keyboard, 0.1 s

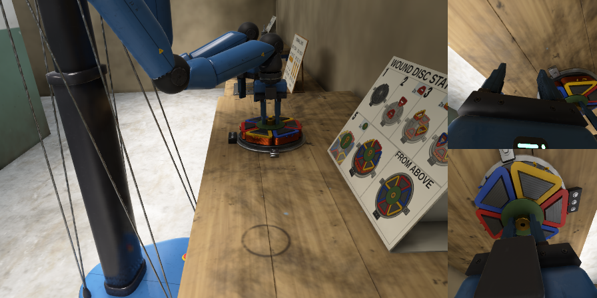R 127 353 993, 0 100 0, -100 0 9, 31. L 77 333 1205, 0 100 0, 67 0 -74, 66. Base. Camera 420, -2 41 91, 100 6 0

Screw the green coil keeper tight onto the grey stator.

R> x10
